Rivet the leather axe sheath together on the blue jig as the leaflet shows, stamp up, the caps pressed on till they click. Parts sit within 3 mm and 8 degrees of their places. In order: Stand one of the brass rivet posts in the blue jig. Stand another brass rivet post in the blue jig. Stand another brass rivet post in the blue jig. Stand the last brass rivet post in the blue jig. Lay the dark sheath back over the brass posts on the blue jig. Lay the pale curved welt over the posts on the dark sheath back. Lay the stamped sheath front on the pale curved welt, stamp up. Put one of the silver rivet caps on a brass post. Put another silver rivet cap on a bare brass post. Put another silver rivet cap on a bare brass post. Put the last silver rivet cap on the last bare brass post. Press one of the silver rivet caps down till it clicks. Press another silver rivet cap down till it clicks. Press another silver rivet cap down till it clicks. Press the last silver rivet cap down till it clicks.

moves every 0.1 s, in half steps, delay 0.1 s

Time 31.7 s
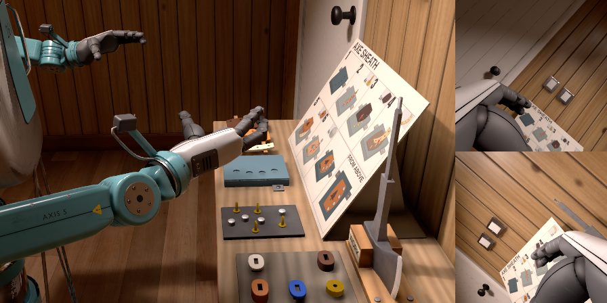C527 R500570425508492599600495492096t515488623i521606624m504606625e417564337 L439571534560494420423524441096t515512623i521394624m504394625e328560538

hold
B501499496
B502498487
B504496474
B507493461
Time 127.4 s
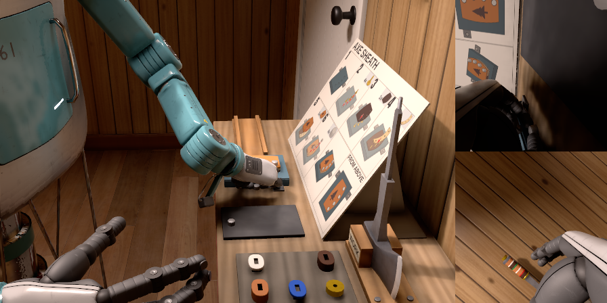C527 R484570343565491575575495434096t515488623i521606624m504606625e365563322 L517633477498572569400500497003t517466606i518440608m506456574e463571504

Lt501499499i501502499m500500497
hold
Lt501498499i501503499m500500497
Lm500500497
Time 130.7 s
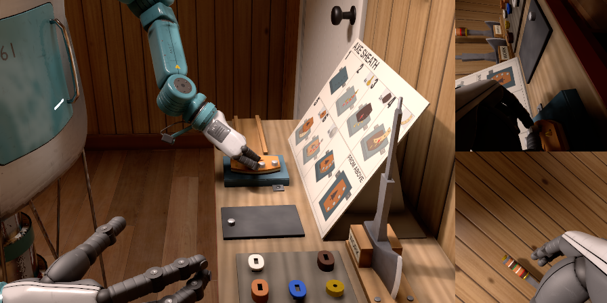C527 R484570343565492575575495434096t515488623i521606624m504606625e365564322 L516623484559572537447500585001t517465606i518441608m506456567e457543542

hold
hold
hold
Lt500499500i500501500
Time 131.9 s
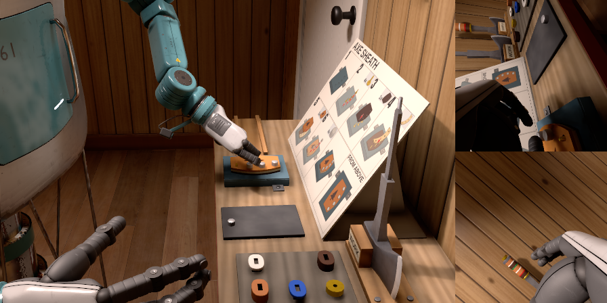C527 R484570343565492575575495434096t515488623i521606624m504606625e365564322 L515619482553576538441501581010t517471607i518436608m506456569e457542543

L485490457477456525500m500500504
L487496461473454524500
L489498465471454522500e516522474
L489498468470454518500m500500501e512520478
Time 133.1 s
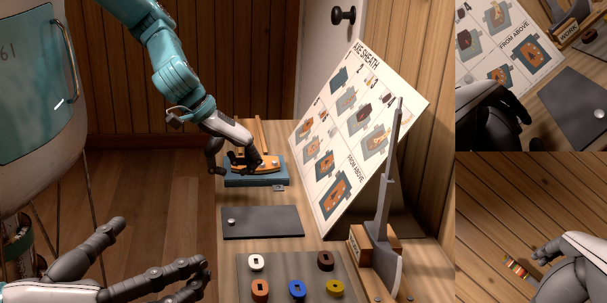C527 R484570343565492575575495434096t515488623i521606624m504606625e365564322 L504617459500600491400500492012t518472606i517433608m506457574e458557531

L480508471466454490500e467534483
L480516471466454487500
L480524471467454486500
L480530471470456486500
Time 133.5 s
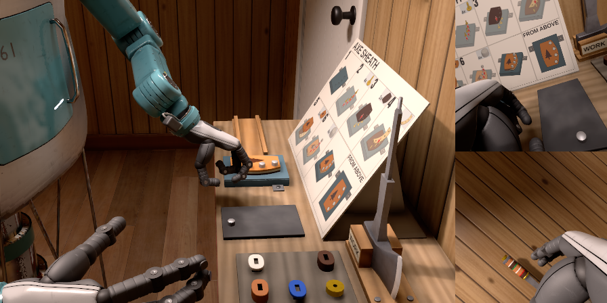C527 R484570343565492575575495434096t515488623i521606624m504606625e365564322 L501619452514594468409500459012t518472606i517433608m506457574e450565528

L482532472474460484500
L485528478481470485500
L489522485488480489500
L494512492494490495500
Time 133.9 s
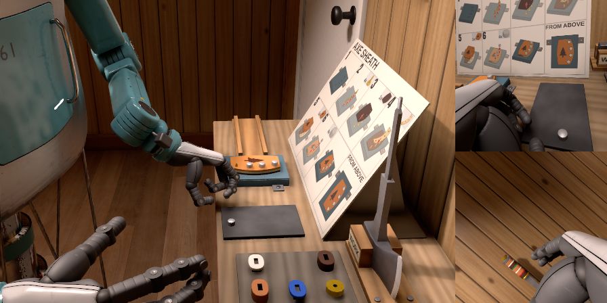C527 R484570343565492575575495434096t515488623i521606624m504606625e365564322 L498626447534584459423500436012t518472606i517433608m506457574e438575518

hold
hold
hold
L508504491
L518508481e518506481
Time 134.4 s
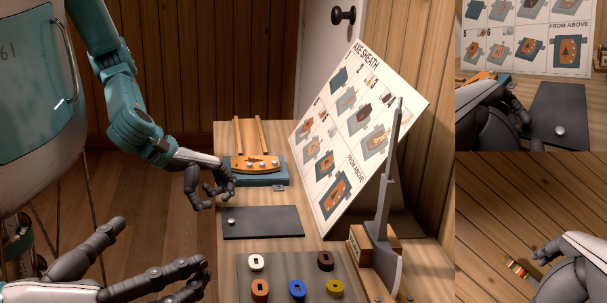C527 R484570343565492575575495434096t515488623i521606624m504606625e365564322 L498626446535584459424500435012t518472606i517433608m506457574e438576517

L526514469
L530520465
L523524472
L515524484
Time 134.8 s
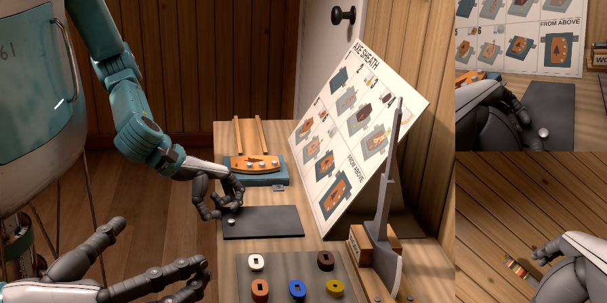C527 R484570343565492575575496434096t515488623i521606624m504606625e365564322 L502629440535584459424500435012t518472606i517433608m506457574e441578511

L505516494
hold
hold
Lt500498500i500503500
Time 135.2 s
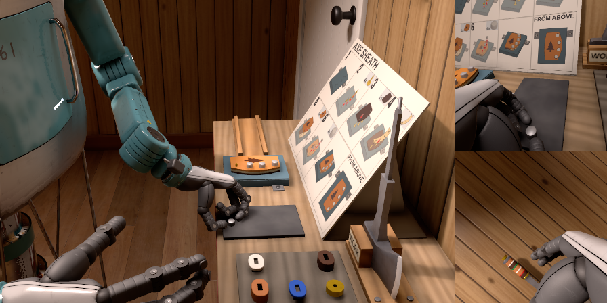C527 R484570343565492575575495434096t515488623i521606624m504606625e365563322 L504632438536584459424500435012t518472606i517434608m506457574e442579508

Lt500495500i501505500
hold
Li501505500
L500502500i500505500
Lt499498500
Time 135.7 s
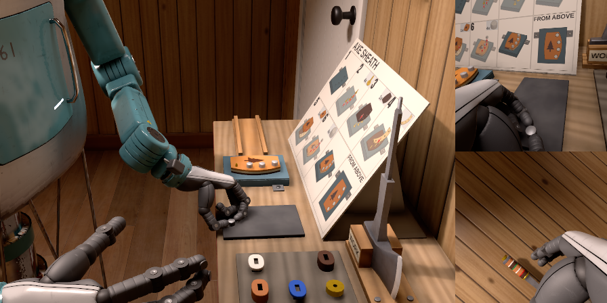C527 R484570343565491575575495434096t515488623i521606624m504606625e365564322 L504632438536584459424500435005t518468606i518439607m506457574e442579508

Lt499498500i500505500
Lt500501500i500501500
Lt500499499i500502499m500500497
hold
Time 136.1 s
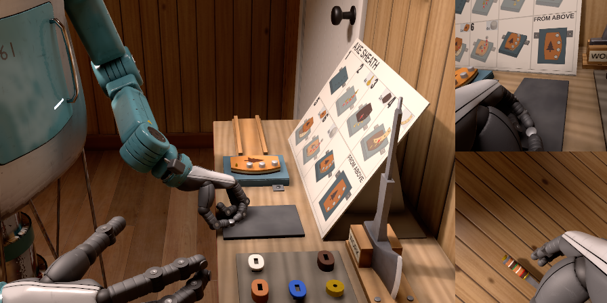C527 R484570343565492575575495434096t515488623i521606624m504606625e365564322 L504632438536584459424500435004t518468606i518442608m506457573e442579508

Lt500496499i500503499m500500497
Lm500500497
L497500500i501504499m500500497
L499490501m500500497
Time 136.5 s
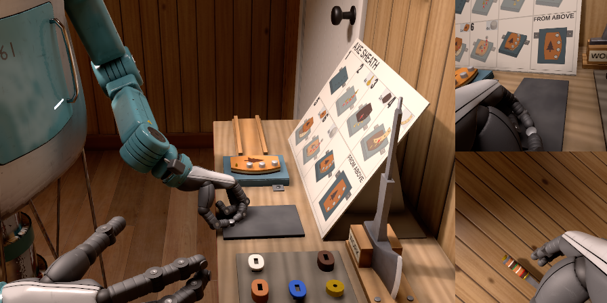C527 R484570343565492575575495434096t515488623i521606624m504606625e365564322 L504632438535584459424500435002t518467606i518442608m506457569e442579508

L500474503m500500497
L500450511t500498499i500503499e509490519
L503438527500496500500t500499499i500502499m500499499e510486531
L505452556499490501500e500480544
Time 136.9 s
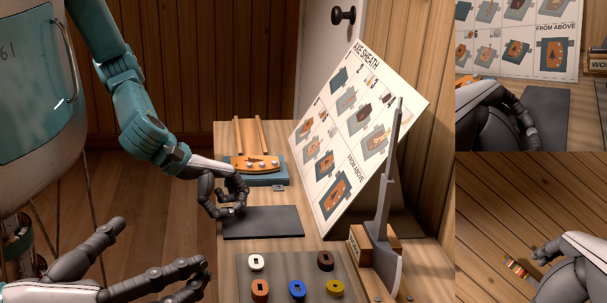C527 R484570343565491575575495434096t515488623i521606624m504606625e365564322 L504625440535584459424500435002t518467606i518442608m506456566e442578510

L505478583500482500500m500500501e490474556
L507492599500478500500
L507498602500476500500
L507500602500474500500
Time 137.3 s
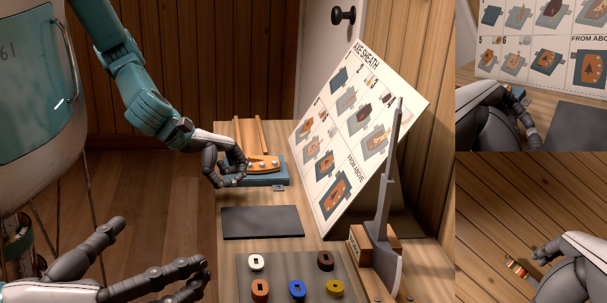C527 R484570343565492575575495434096t515488623i521606624m504606625e365564322 L506620458540584463433499425002t518467606i518442608m506456567e441572521

L507502599500474500500e488466549
L505502592500478500500e493462546
L506504582503484500500e493464540
L504510558503488500500e494478524
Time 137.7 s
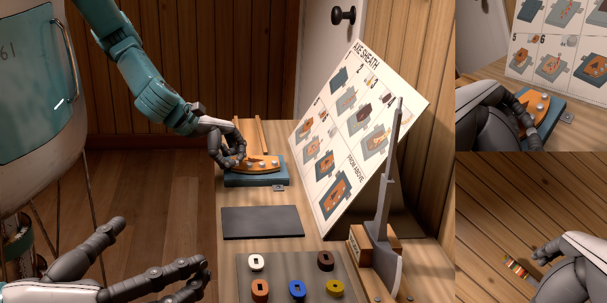C527 R484570343565492575575495434096t515488623i521606624m504606625e365563322 L508620480546584471448499415002t518467606i518442608m506456567e438563534

L501514534
L501510514500498500500
hold
hold
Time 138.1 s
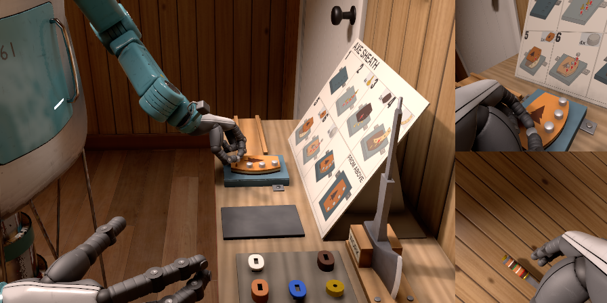C527 R484570343565492575575495434096t515488623i521606624m504606625e365563322 L508622485547584473450500413002t518467606i518442608m506456567e437562536

hold
L501506499
L501510499
L500512497
L499510499
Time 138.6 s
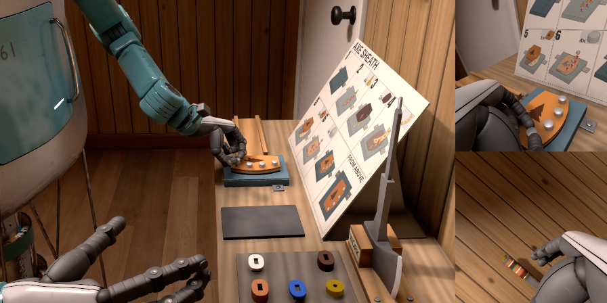C527 R484570343565492575575495434096t515488623i521606624m504606625e365563322 L508623485547584473450500413002t518467606i518442608m506456567e437562535

L500508500
L500508500
hold
hold
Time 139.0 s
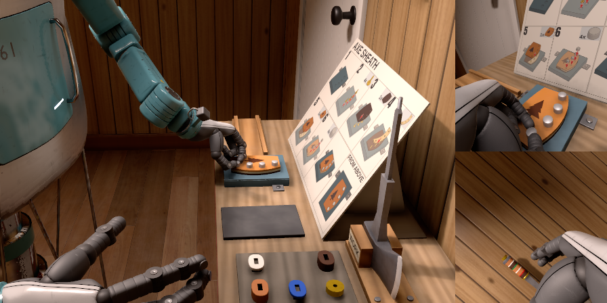C527 R484570343565492575575495434096t515488623i521606624m504606625e365563322 L508625485547584473450500413002t518467606i518442608m506456567e437563534

L500502500
hold
hold
L500500500i500501500
Lt500501500i500499500
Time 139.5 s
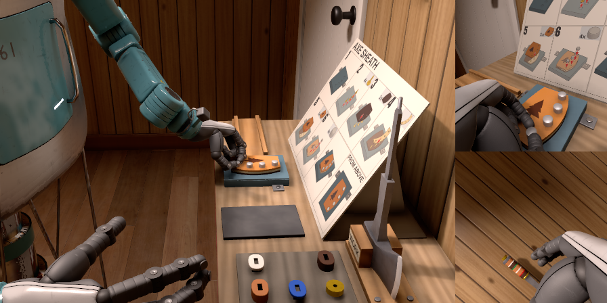C527 R484570343565492575575495434096t515488623i521606624m504606625e365563322 L508625485547584473450500413002t518467606i518442608m506456567e437563534

L500498500t500502500
L500496500t500503500i500498500
L500486500t500503501i500497500
L494476503t499506501i499493500m500500501
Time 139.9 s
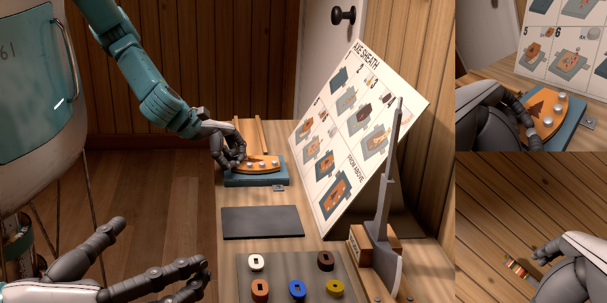C527 R484570343565492575575495434096t515488623i521606624m504606625e365563322 L508625485547584473450500413006t518469606i518440608m506456567e437563534

L478466512t499503500i499494499m500500504
L461462524m500500505
L460470523m500500505
L470486518e494472524
